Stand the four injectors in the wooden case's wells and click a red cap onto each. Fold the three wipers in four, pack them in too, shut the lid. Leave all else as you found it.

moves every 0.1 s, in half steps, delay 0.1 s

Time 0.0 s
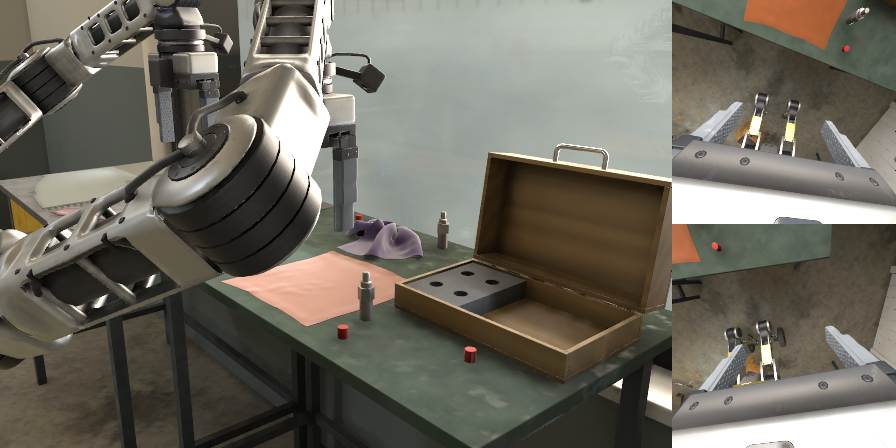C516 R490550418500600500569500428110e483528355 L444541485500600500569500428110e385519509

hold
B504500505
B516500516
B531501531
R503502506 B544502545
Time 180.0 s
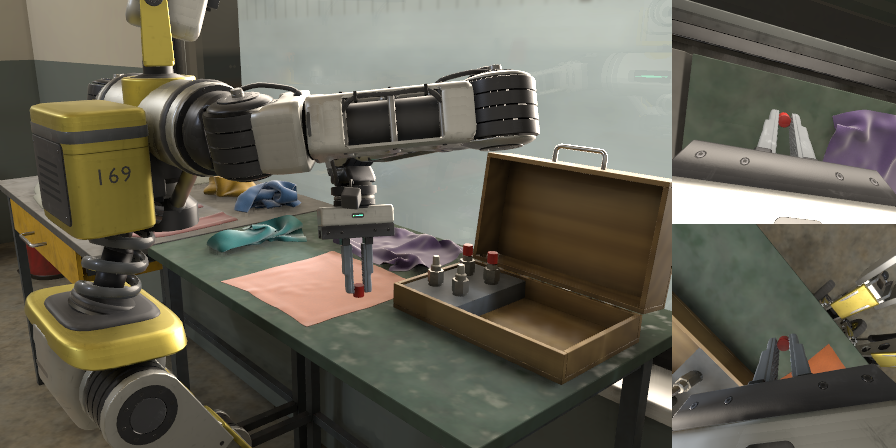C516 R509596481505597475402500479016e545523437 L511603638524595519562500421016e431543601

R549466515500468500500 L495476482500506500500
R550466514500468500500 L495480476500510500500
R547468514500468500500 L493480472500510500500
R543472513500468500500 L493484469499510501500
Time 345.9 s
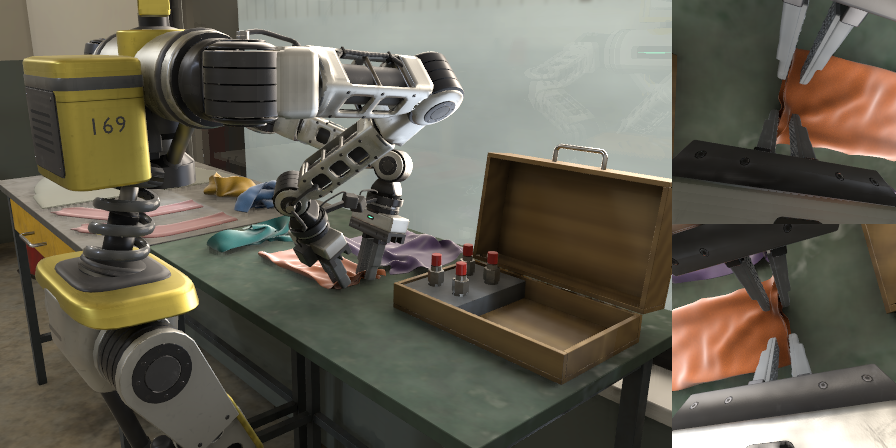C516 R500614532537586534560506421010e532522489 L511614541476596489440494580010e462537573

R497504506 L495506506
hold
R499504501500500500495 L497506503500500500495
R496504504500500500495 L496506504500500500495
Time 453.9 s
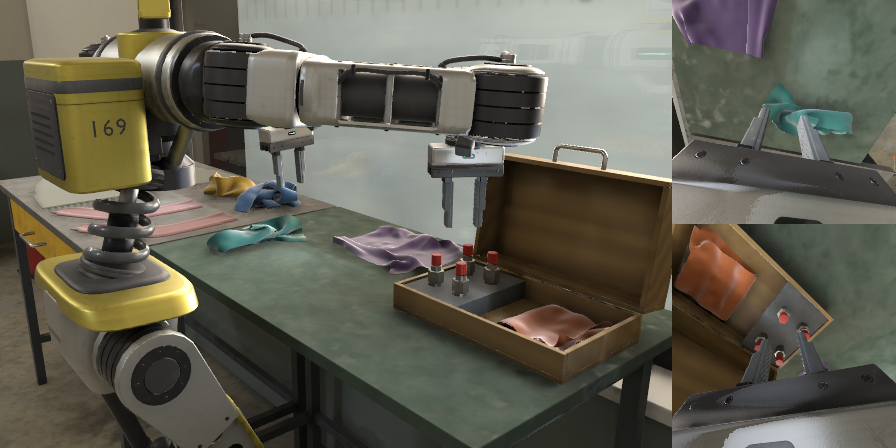C516 R546577504500600499400500492036e545522434 L474583600507600505418508443040e401516607

R450510566501466501500e505502568 L522514491504500496500
R452510567501468501500e503498571 L522516491503498494500
R452510567500468500500e498506572 L522516491503498494500
R454512567500468500500e494508574 L521516492504500496500
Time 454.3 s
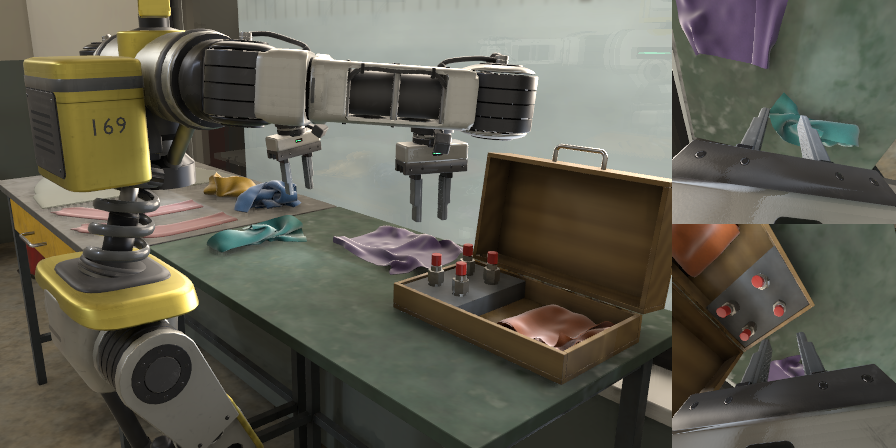C516 R534580520500600499407500464036e546523450 L480587597511599508419513442040e405518607

R454514567501468501500 L522514491504500496500
R459520565501468501500 L522516491504498496504
R466534564501470499500 L522514491504500496500
R475548559501474499500 L522514491501500496497
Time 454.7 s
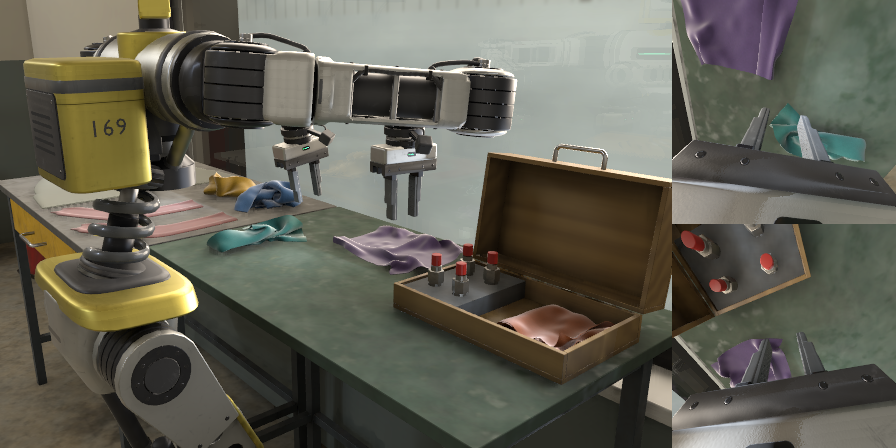C516 R526583533500600500416500445036e543525465 L484590595514599511420517443044e409519607

R483552550500478500500 L519512491501498496500
R490548540500482500500 L515510492503498497500
R495540528503486500500 L511508497503500497500
R496528519503490500500 L508506497
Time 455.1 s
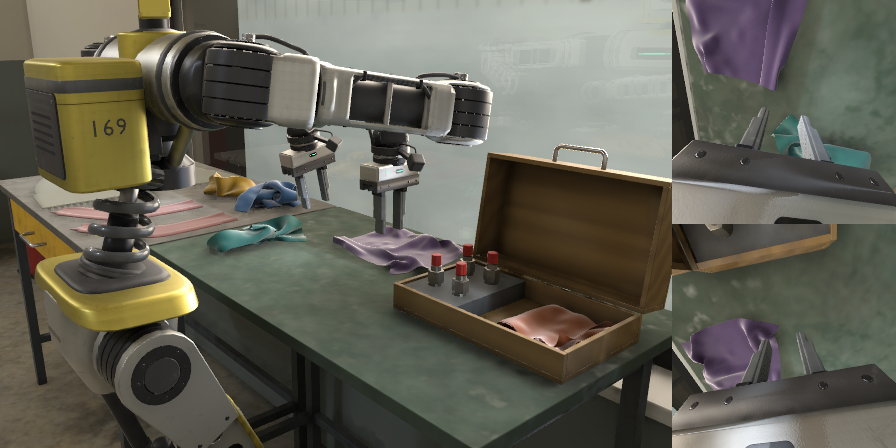C516 R523594543500600499426500433036e539531475 L488592593516598512421520442042e412521607

R498514511
R499504504
R500500500500500500500
L500500500
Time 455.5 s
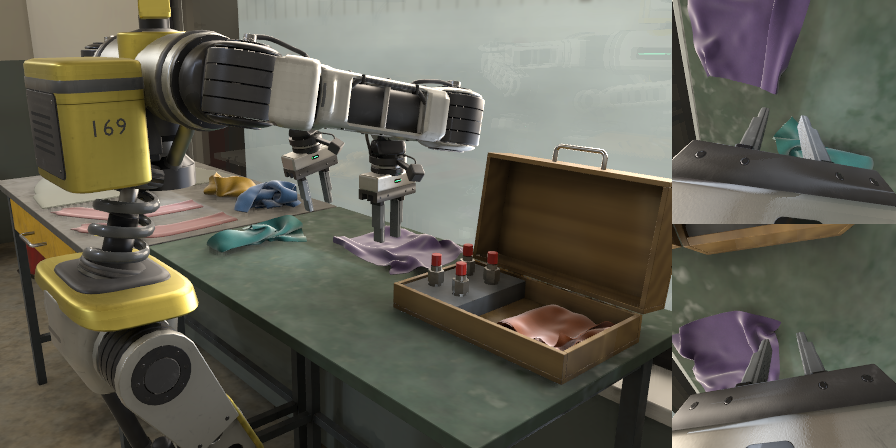C516 R522597545500600500428500430036e538532476 L489593593517598512421521442042e413521607

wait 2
R500500500500504500500 L503502500
R503502500500508500500 L507506501499500501503
R504506501500512500500 L510510504496498504500
R504508501500516500503 L513512504496498507495
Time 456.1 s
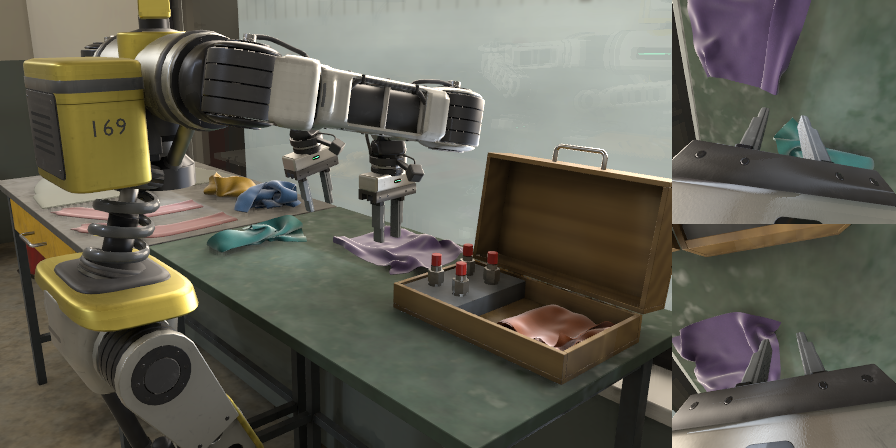C516 R523598545500600500424500435036e538532476 L490594594515598511421519442045e414521606

R503508503500518500500 L514514502496498507500
R504508501500518500495 L516514504495498506500e527500495
R504508501500520500500 L517514505495498506500
R504510501500520500500 L519514504495498506497
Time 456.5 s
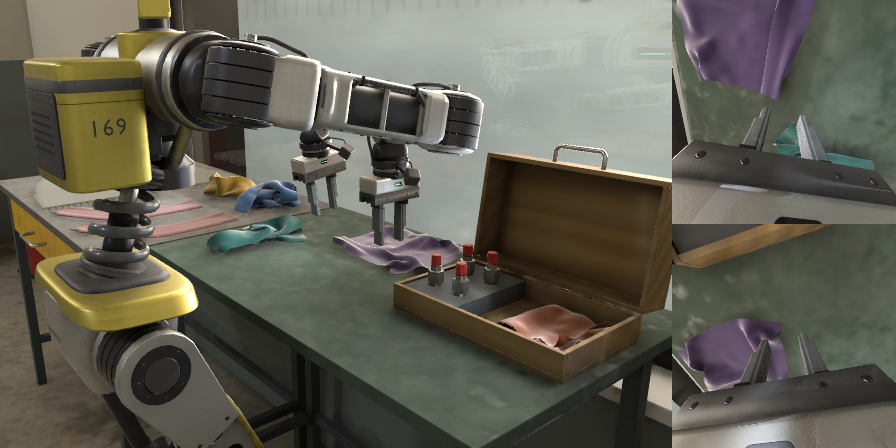C516 R524599546500600500417500444034e538533476 L493597594510599508421513440038e420522605

R506510503500520500500 L517516502495498506500
R506508503500520500500 L517516505495498506500
R504508501500520500500 L517514505495498509500
R504508501500520500500 L516514504495498509497
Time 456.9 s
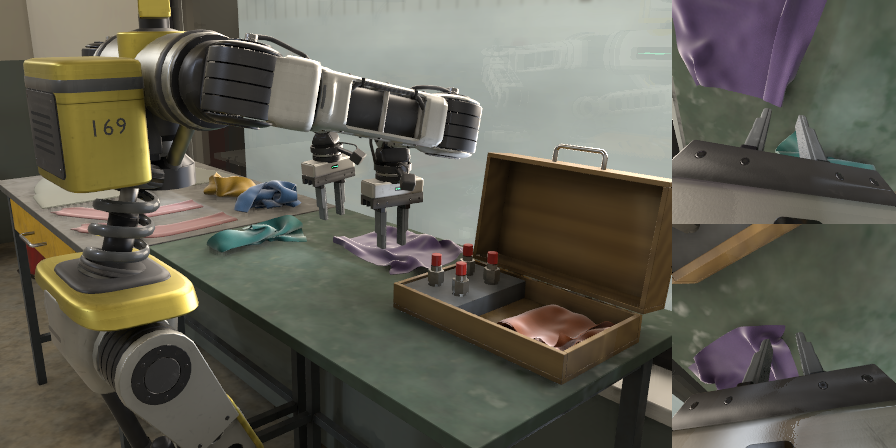C516 R525601546500600500409500458034e537534476 L497600595505600504421506438035e427524603

R506508503500520500503 L514516502495498506507
R504510501500520500500 L511520502496498504500
R504512501500520500500 L508522500
R504512501500520500495 L506522500
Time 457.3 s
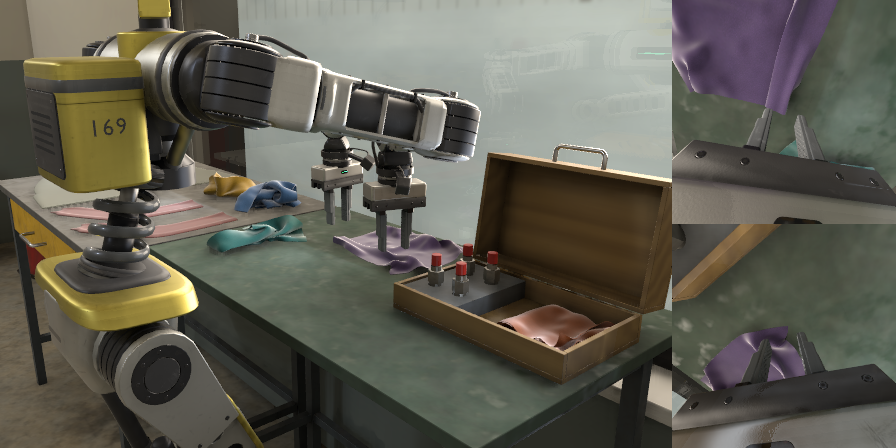C516 R526603546500600500404500472037e537536476 L500604596500600500422500437032e431527601

R501518501500512500500 L503522500500500500500
R501526501500506500500 L501518501500500500503
R500526500 L501514501
R500520500 L501510499500500500495
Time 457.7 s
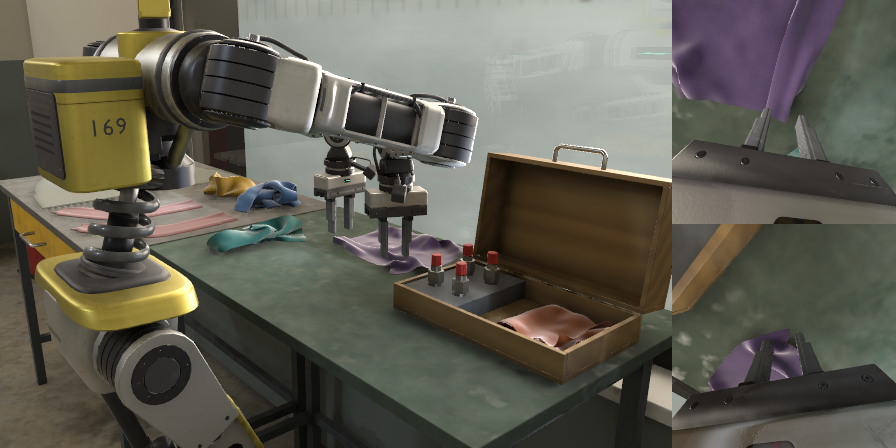C516 R526608547500600500402500481032e536538477 L500608596500600500422500437035e432529600

R500512500
hold
hold
hold
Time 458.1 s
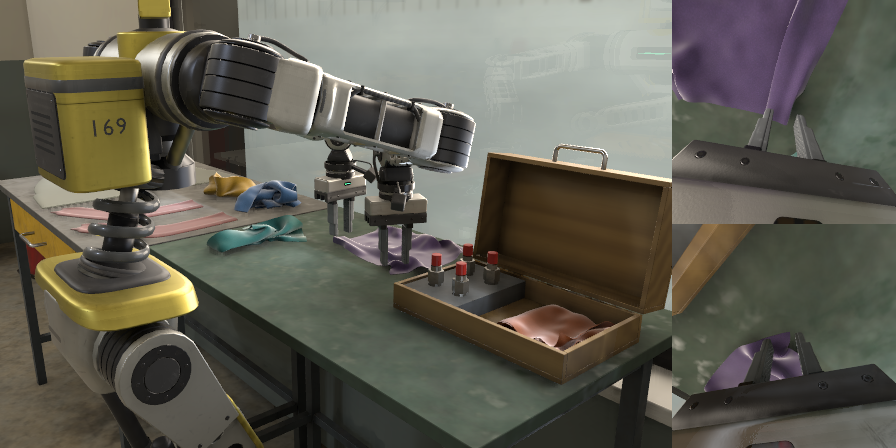C516 R526610547500600500402500481032e535539477 L500609595500600500422500437030e433530600

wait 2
R500508500 L499510501500500500496
R500516500 L497518500500500500492
R500522500 L497522497
R500520500 L500518497
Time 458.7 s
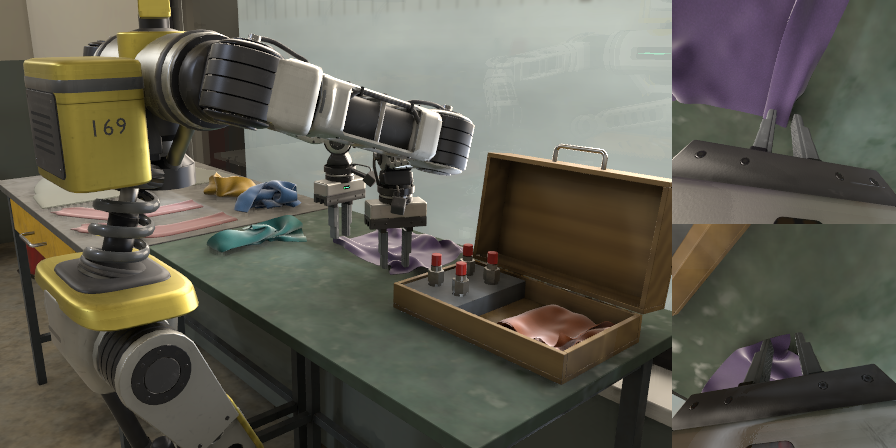C516 R526613547500600500402500480032e535540477 L500612595500600500422500437022e433531599

R500512500 L499512499
hold
hold
hold
L504500501500500500493
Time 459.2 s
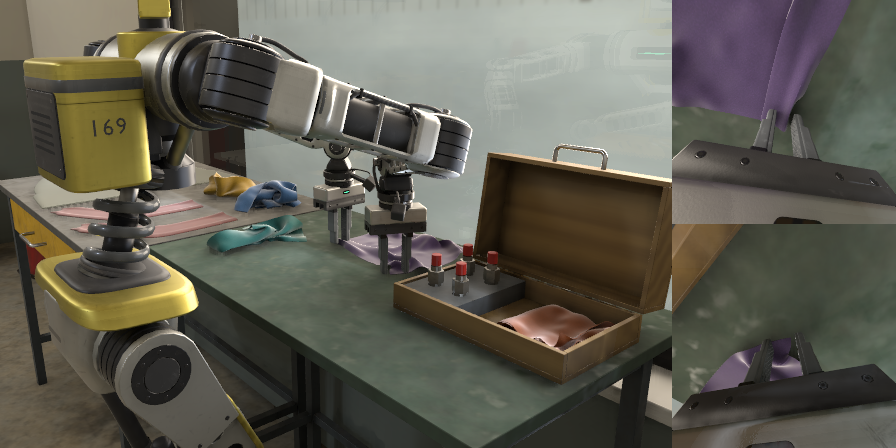C516 R526614547500600500402500481032e534541478 L500614595500600500422500437022e433532599

L507500504500500500487
L506500505
L506500505500500500495
L504500504
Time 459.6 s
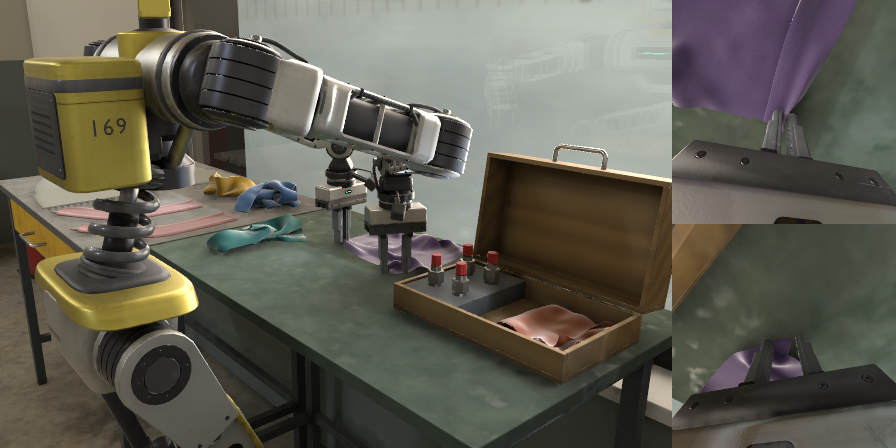C516 R526614547500600500402500481032e534541478 L501614596500600500422500437002e434533599

L503500503
hold
hold
L500500500500500500490
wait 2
R500502500
R500504500
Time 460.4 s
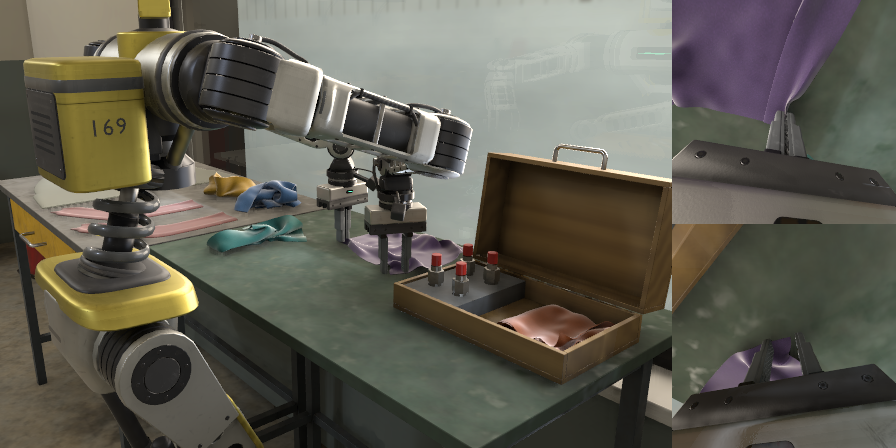C516 R526614547500600500402500481032e534541478 L502614597500600500422500437002e434533598

R501504501500500500493
R504502501
R507502501500500500488
R509502503
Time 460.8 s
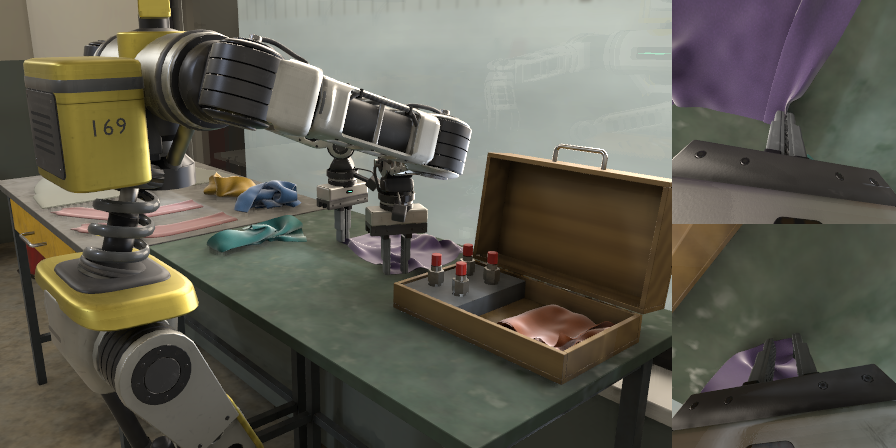C516 R527615547500600500402500481018e534541478 L502614597500600500422500437002e434533598

R509504503500500500491
R507506501500500500491
R506506500500500500503
hold
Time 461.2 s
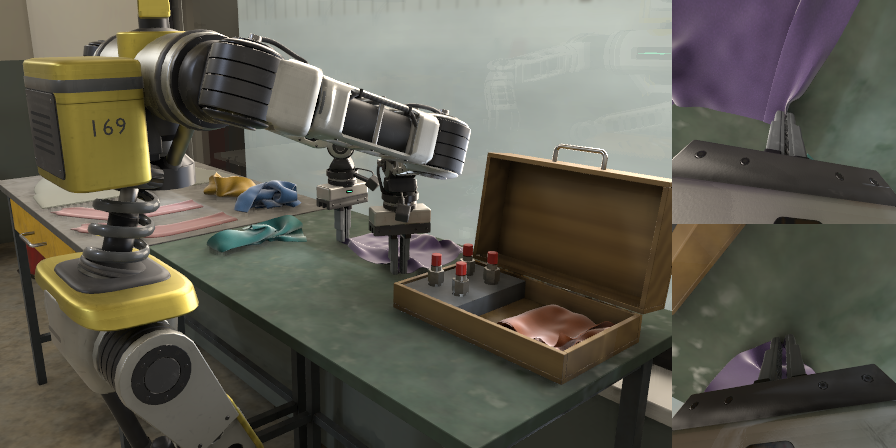C516 R528615547500600500402500480011e534541478 L501614597500600500422500437002e434533598

R504506498500500500495
R507506498500500500495
R507506498
hold
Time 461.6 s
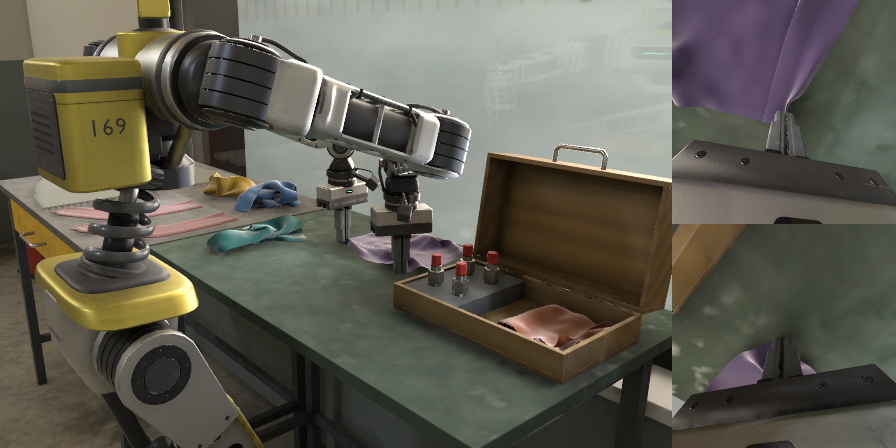C516 R529615548500600501402500480002e534541478 L501614596500600500422500437002e434533598

hold
R501506499
hold
hold
R500500500500500500500
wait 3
R500502500500500500505
hold
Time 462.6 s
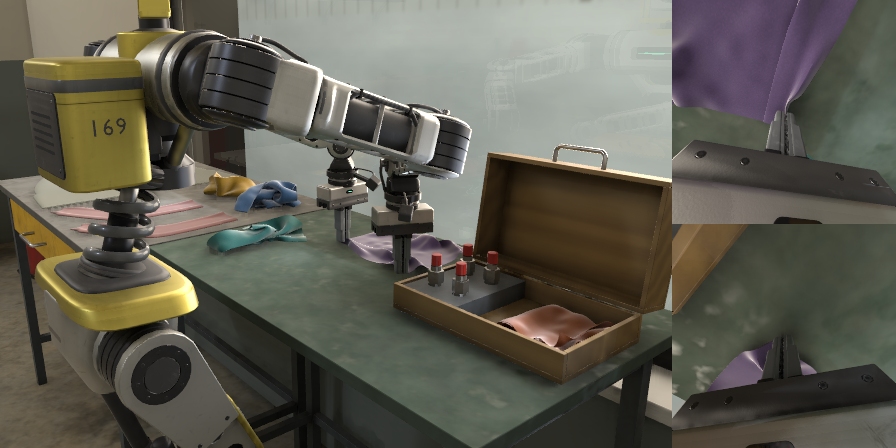C516 R530615548500600501402500480003e534541478 L502614597500600500422500437002e434533598

R500500500500500500495
hold
hold
hold
R500500497499498499500 L500496497503500497500
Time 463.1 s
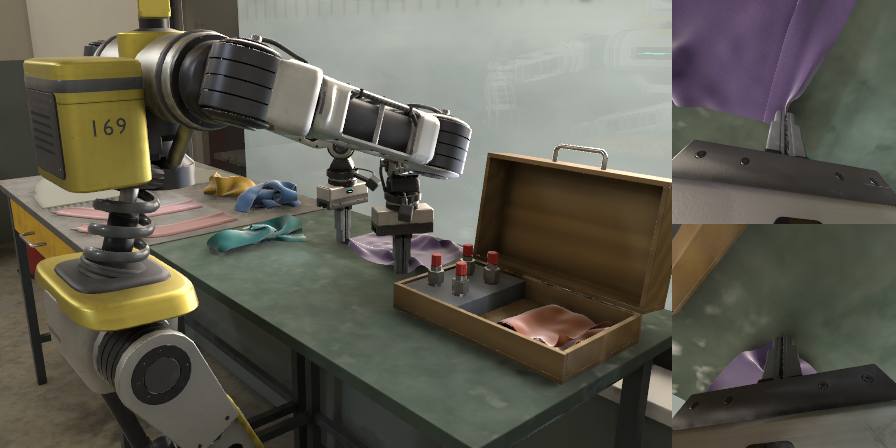C516 R530615548500600501402500480002e534541478 L502614597500600500422500437002e434533598

R501500496500494497500 L498490496504500496500
R503494494501490496500 L494482495504500493500
R501488493503488494500 L490480490505498491500
R500482492504486493500 L484482482507500490500
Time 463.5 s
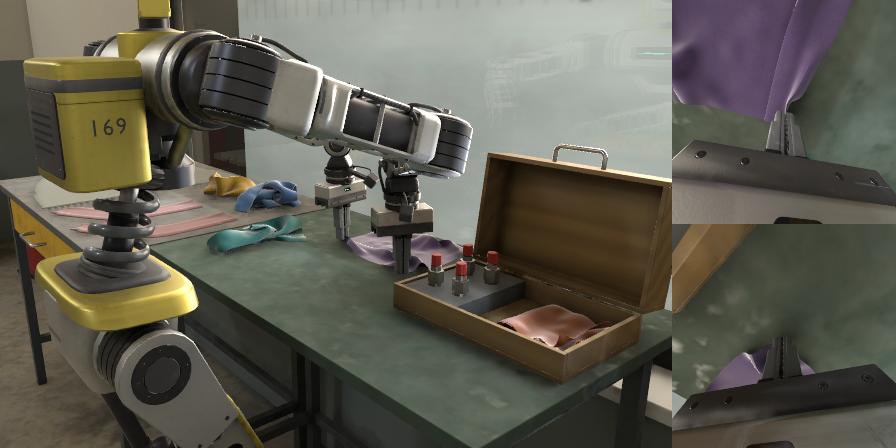C516 R530614547502600501403503475002e535540476 L501611595504600503422505437002e430530601

R498482490504484493500 L479486478508500491500
R495486487504484493500 L475488474507500493500
R492488485504484493500 L472492471507502493500
R489488482503484491500 L471494470505502491500
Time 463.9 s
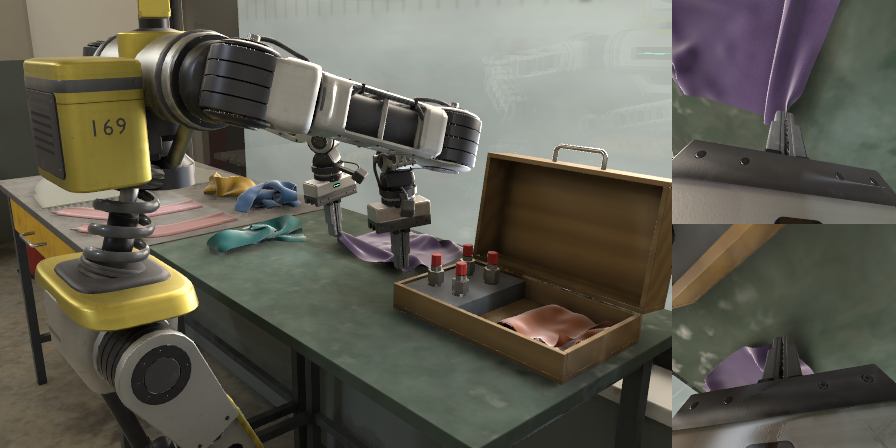C516 R529611544508600505407509464002e538538472 L496608590511599509423514438002e424528603

R487490482503484491500 L469494471505502491500
R485492481503484491500 L469494471505500494500
R485494478503484491500 L469494471505500494500e478490507
R484494477504484493500 L471494470505500494500e482492505
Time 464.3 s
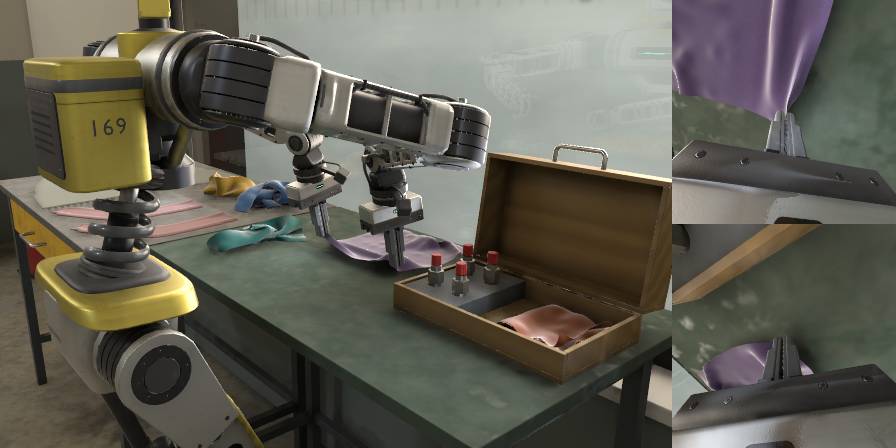C516 R526608540514599509413516454002e540536468 L489607584517598513424521439002e418527605

R484492479504484493500 L471496470505502494500
R482492478503484491500 L469500469
R482494478501486493500 L469500469499500501500
R478496474500488494500 L468502467
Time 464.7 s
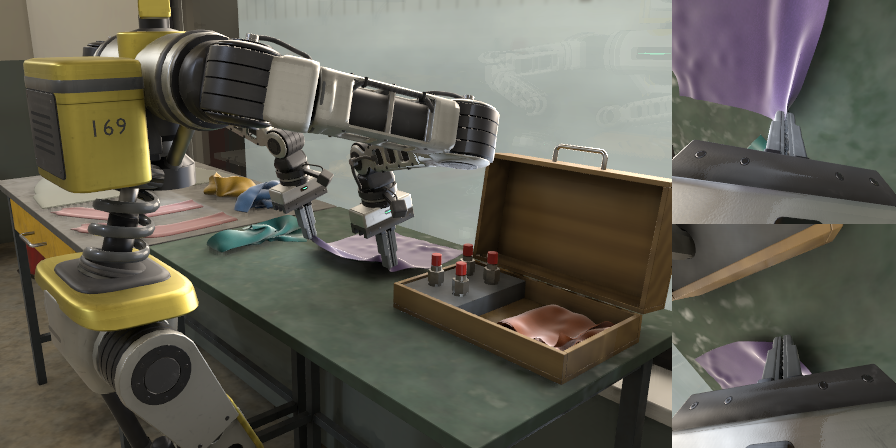C516 R522607535518597513420523444002e541535464 L482606577520597515424525440002e414528606

R476498470500490497500 L468504467497500503500
R470500467 L468504467497500503500
R466504463499500501500 L469504469499500504500
R465504462497500503500 L469504466
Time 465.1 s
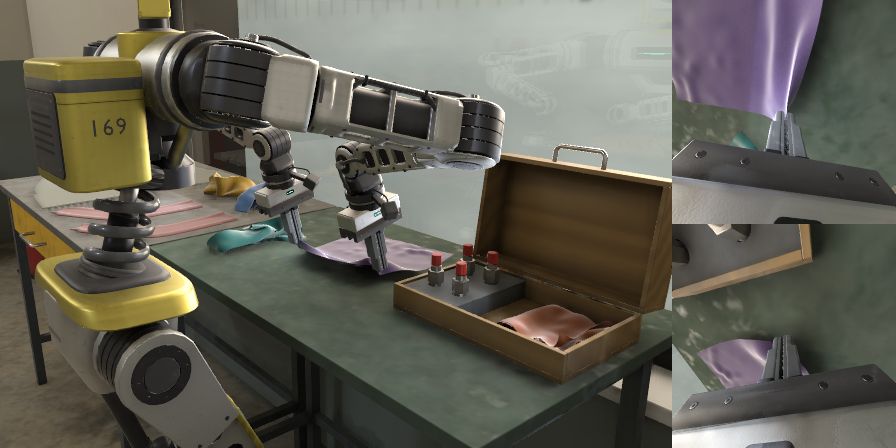C516 R516606529519597514424524440002e542535461 L475606570518597514424523440002e412529606

R465504462496500504500 L469504466497500503500
R465504462496500504500 L468504467
R463504460 L469504469497500503500
R462504462497500503500 L470504467497500503500e503502500
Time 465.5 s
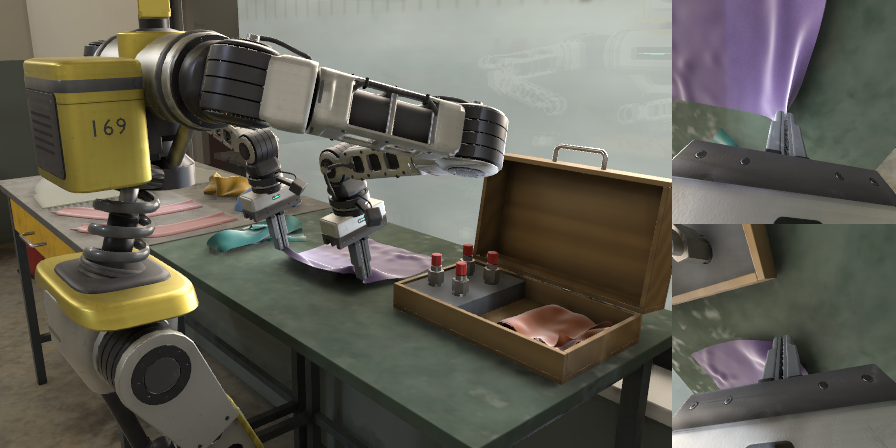C516 R507607519517598512423520439002e542537458 L467607562516598512423520439002e411531605

R463504463497500503500 L469506466497500503500
R465506462496500504500 L468506467496500504500
R463506460496500504500 L466506466496500507500
R463506460495500506500 L468506467496500507500
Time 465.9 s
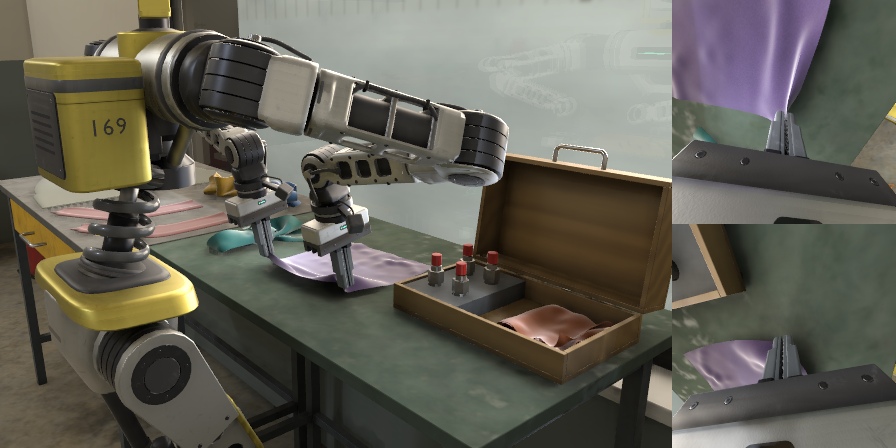C516 R500608512514599510422517439002e542540456 L461608556513599510423516439002e412533605

R463508460493500507500e498508496 L469508466493500507500
R463510460492498509500e498508496 L469510466493500507500
R462510462493498510500e495512493 L468510467493500507500
R462510462493500510500e495514490 L466508466493500507500
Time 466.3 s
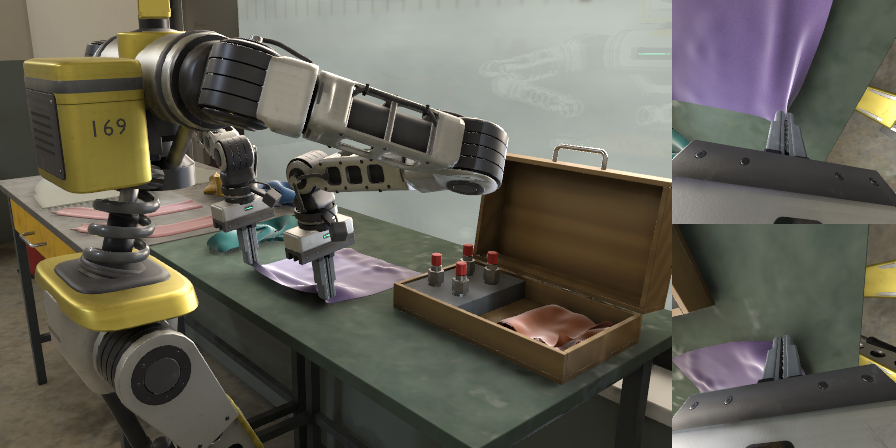C516 R492610503509599505422510438002e541542454 L454610548508600506422509438002e413536604

R462510462492500509500e495516493 L468508467495500509500
R469508466493500507500e494514495 L472508471495502509500
R473508473495500506500e497512494 L478506477495502506500
R479506478496500504500e500508494 L484504482496500504500
